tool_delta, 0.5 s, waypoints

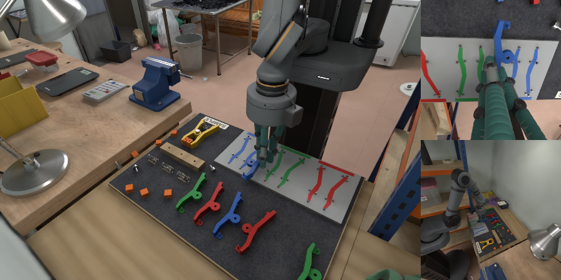R 107 462 457, 0 100 -1, -99 -1 -14, 16. Base. Camera 529, -4 65 76, 100 7 0

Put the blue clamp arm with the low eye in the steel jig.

R425495520501498500493 B500500500
